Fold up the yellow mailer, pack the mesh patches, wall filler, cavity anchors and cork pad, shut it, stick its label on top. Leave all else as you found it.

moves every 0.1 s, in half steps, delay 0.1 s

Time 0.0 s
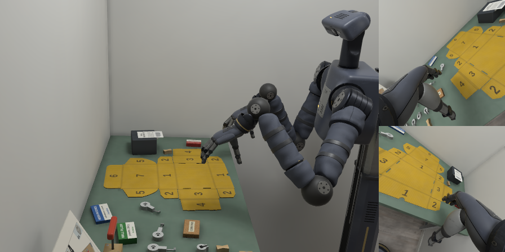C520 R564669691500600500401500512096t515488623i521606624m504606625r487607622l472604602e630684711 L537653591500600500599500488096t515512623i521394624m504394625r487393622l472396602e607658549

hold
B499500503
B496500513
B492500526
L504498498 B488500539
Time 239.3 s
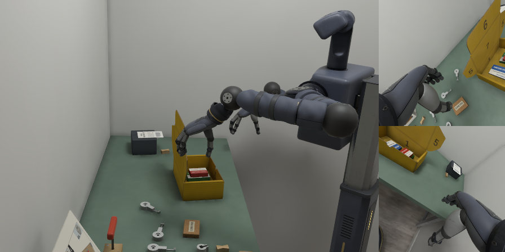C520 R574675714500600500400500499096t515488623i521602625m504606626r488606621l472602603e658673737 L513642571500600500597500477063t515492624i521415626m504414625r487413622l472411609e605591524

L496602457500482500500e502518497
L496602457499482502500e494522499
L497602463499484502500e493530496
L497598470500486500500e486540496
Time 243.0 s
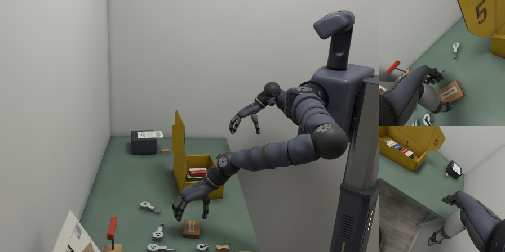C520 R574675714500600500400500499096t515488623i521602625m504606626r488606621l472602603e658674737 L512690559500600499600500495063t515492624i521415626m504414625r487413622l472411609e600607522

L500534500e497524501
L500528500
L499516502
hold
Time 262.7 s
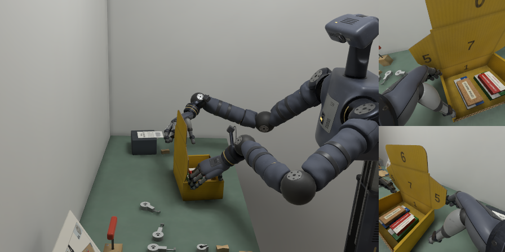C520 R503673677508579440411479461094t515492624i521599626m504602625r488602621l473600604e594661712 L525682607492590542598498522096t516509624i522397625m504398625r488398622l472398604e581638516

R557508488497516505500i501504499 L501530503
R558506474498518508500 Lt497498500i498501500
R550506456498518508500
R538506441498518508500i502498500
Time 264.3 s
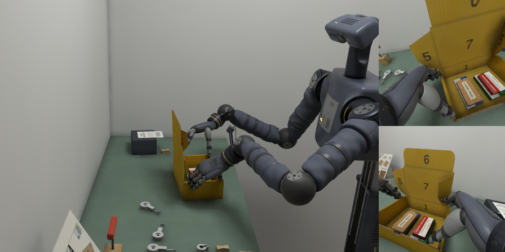C520 R518675664487577438406470482093t515492624i522598627m504602625r488602621l473600604e619678707 L525682607492590543597497522096t516510624i522398625m504398625r488398622l472398604e581639516

R477496542509492485500i499504499 Li496502499
R480498509518504478500 Li497500499
R488500485523512474500 Li497499499
R491500476523516474500 Lt497493501i497498498
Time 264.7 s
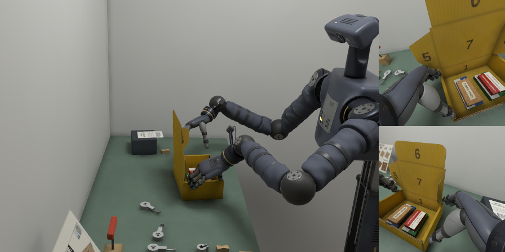C520 R515674671500583444404484476095t515492624i521602625m504602625r488602621l473600604e611671714 L525682608492590543597498522096t515510624i521398625m504398625r488398622l472398604e581639516

R493502473525516475500 Li497497498
R494502475522516479500 Lt496492501i497497498
R496502484513510487500 Li497496498
R495502492 Lt496494501i497496498
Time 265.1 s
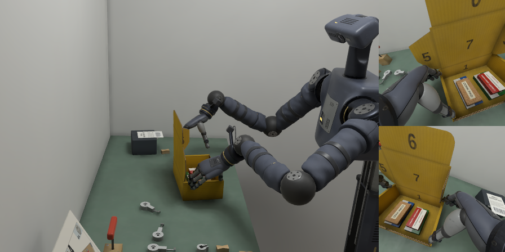C520 R515674667508590458401503487095t515492624i521602625m504602625r488602621l473600604e603667714 L525682608493590543598497522096t515509623i521397625m504398625r488398622l472398604e581639516

R496504500501500498500 Li497496497
Li497496497
L498526499i497495497
R496508500 L498508499i497495497e493494503
R493514500 L497488498497500498500i497495497
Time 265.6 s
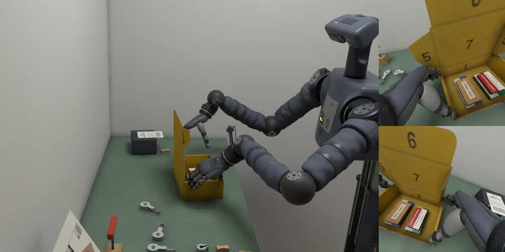C520 R515674667509591459401504488095t515492624i521602625m504602625r488602621l473600604e602667713 L525682608494590543598496522096t515509624i521395624m504398625r488398622l472398604e581638516

R495518501 L500468488501504503500t498497500i498495497
R497518501 L507454474506510509500t501501500i500496498
R503516499 L519464453509518515500t503504500i502502501
R501516498 L527480441512522519500t503504500i503503501
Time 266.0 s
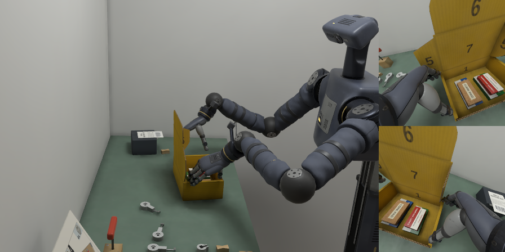C520 R514678667509591459401505487095t515492624i521602625m504602625r488602621l473600604e602668713 L525676605493589544598498518093t512504624i518394624m504398625r488398622l472398604e582635512

R501516498 L527492437514524520500i502503501
R498516499 L521494438515524521500e583472426
R500514500 L506494440514522520500
R500512500 L487496445513520517500
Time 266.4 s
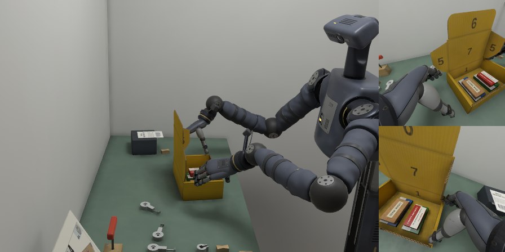C520 R514681667509591459401504487095t515492624i521602625m504602625r488602621l473600604e604668713 L530673593489583554599512502095t514508624i521398625m504398625r488398622l472398604e598631496

R500512500 L456500461508514510500
R500516500 L432504482
R497520501 L434506511500500500500
R499524502i499499500 L451508534
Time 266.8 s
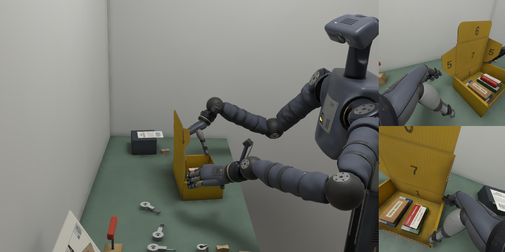C520 R514682667508591458401503488096t516491624i522603625m504602625r488602621l473600604e604669712 L523672584488579560598521493095t515508624i521398625m504398625r488398622l472398604e602626492

R500526500 L471506543
R501530498t497502500 L489506540500498500500
Ri497499500 L519506535501494503500
Rt496503501i496500500 L541506529500488504500
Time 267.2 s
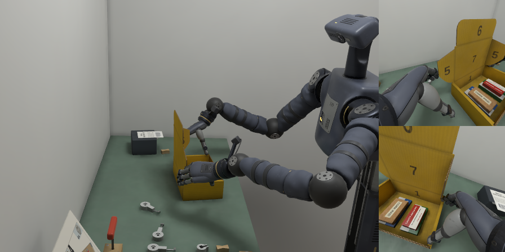C520 R514682667507590458401502488096t518489624i523602625m504602625r488602621l473600604e605669712 L516673592487579560598521493095t515508624i521398625m504398625r488398622l472398604e595630498

Rt495504501 L550506537500484507500e517548510
Ri496500500 L546506551499482509500
Rt495504501i496500500 L532504566499482509500i501501501
Rt495505501 L516504573500482507500i502502501
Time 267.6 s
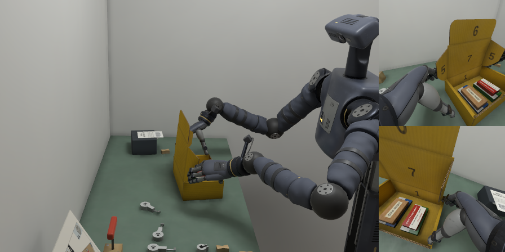C520 R514682667507590458401502487096t517490624i522602626m504602625r488602621l473600604e605669712 L526674599477578558597525504096t515508624i519396625m504398625r488398622l472398604e598640501

L496504575500482507500i503503501
Rt497503500i498501499 L478506571498482508500i504502501
Rt498507502i499498501m500499501 L461506560498484508500e460534577
Rt499510503i499497501m500498501 L452508548499486506500e465518565
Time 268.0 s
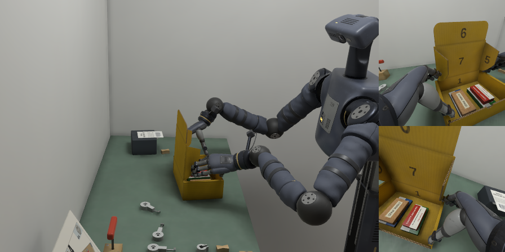C520 R514682667507590458401502487096t516490624i521602626m504602625r488602621l473600604e604669712 L526674613464577553593531518095t515508624i519398625m504398625r488398622l472398604e592653516

Rt498508502i499498500m500499500 L450504528498492503500
Rt498506502 L460504511
L495502497i501498499
L532502487501506498500m500498500
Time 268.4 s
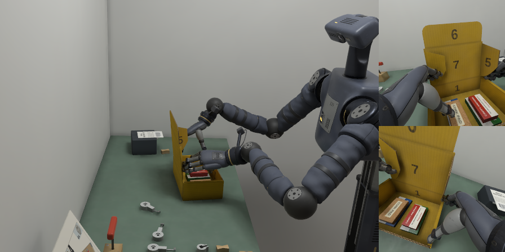C520 R514682667507590458401502487095t518491624i523601626m504600625r488602621l473600604e605669712 L518675619458576550591534524093t515508624i522400626m504399626r488398622l472398604e587655525

Ri498500500 L545500464501512494500i499497499
Rt497511502i497498500m500499500 L542498443501518491500i499495498e534462418
Rt497514503i497496501m500498500 L525498429502522489500i499494498
Rt497511503i497497501 L510494426501522491500
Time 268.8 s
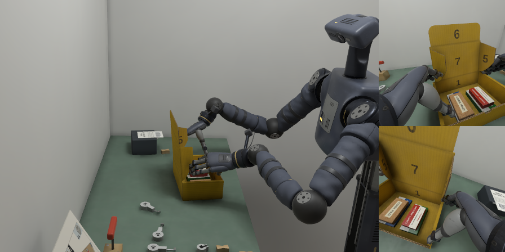C520 R514682667507590458401502487096t519490624i524601626m504601625r488602621l473600604e604669712 L526674612464577553593531517094t515508624i522401626m504398626r488398622l472398604e592652515

Rt497508502i497498500m500501500 L516468439493520500500i499497499
Rt497506501i498499500 L533440462483518508500
Rt497505501 L527418491475512510500e486440477
Rt497504501i498500500m500501500 L507408516473504507500e448446513
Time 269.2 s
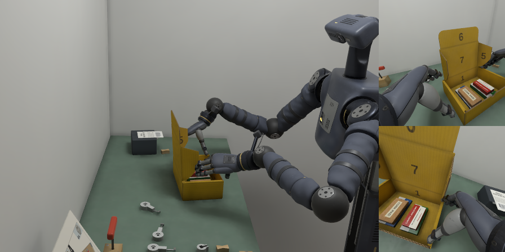C520 R514682667507590458401502488095t518490624i523601626m504600625r488602621l473600604e605669712 L532667599472580553595532502094t515508624i521400626m504397626r488398622l472398604e599640499

Rt497507502i498499500 L473412540472494499500e409454552
Rt497506501i498500500 L448422555473488495500e391456586
Rt497505501 L436428562474486493500e392450603
Rt497508502i498498500m500499500 L435428561475484492500e405442609
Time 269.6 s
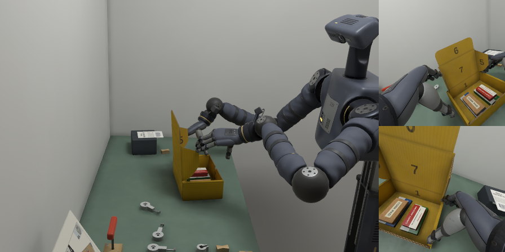C520 R514682667507590458401502488096t518490624i523601626m504601625r488602621l473600604e604669712 L529649605470588536594533497094t515508624i521400626m504397626r488398622l472398604e583629509

Rt497507502i497499500 L435428561475482492500e418434614
Rt497506501i497500500m501500500 L435428561475484492500e435430615
Rt497507501i497499500 L437430560476484493500e450424617
L439434557478484494500
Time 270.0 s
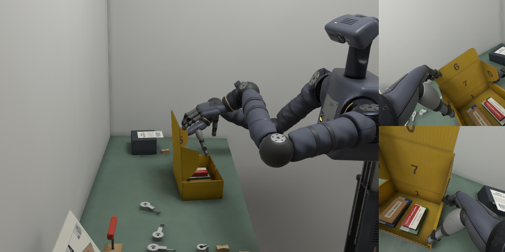C520 R514682667507590458401502488095t518490624i523601626m504600625r488602621l473600604e605669712 L516633617473595515596527503094t515508624i521400626m504397626r488398622l472398604e565615533

Rt497508502m499500500 L449448546482488496500
Rt497506502 L461466533486492496500
Rt496505502 L477484514
Rt496504501i497498501m500501500 L487498502497498501500
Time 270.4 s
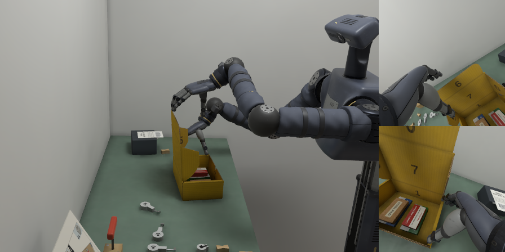C520 R514682667507590458401502487096t519491624i524603625m504601625r488602621l473600604e605669712 L507622627476597499597524508094t515508624i521400626m504397626r488398622l472398604e560603553

Rt496503501 L492504498
hold
hold
Rt497507502i498497501m500499500
